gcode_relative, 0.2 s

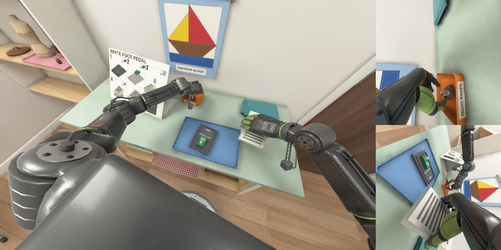R 505 -88 123, 59 -1 -81, -1 100 -1, 96, tips 14 -10 123, 21 102 125, 4 99 126, -13 99 123, -27 92 108. L 664 295 52, 41 44 -80, -74 67 -1, 22, tips 15 -21 124, 15 -73 125, 6 -43 74, -10 -40 66, -21 -39 60. Base. Head 28 54. Camera 88 34 590, 52 27 -81, 46 -89 0

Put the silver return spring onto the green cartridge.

T1 G91 G1 X0.0 Y0.0 Z0.0 A0.0 B0.0 C0.0 S80.7
T2 G91 G1 X0.0 Y0.2 Z-7.8 A0.0 B0.0 C0.0 S21.2
